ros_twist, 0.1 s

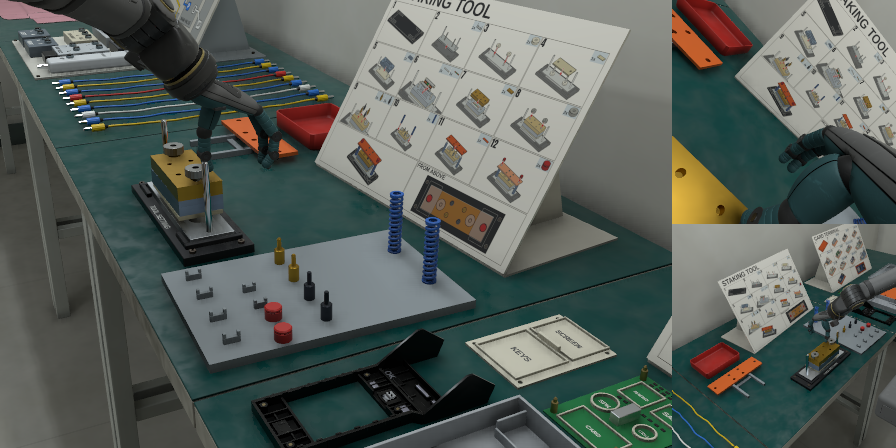R 487 5 90, 0 0 -100, 100 -2 0, 57, tips 20 6 105, 18 76 105, 3 76 106. Base. Camera 175 -869 434, 42 81 -42, 89 -46 1

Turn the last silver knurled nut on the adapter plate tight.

twist: {linear: {x: -0.053, y: -0.032, z: 0.002}, angular: {x: 0.00, y: 0.00, z: 0.00}}
gripper: {position: 0.059}
thumb: {thumb_x: -0.026, thumb_y: -0.001, thumb_z: 0.002}
index: {index_x: 0.000, index_y: 0.000, index_z: 0.000}
middle: {middle_x: 0.000, middle_y: 0.000, middle_z: 0.000}
cmd_vel: {linear: {x: 0.000, y: 0.000}, angular: {z: 0.00}}
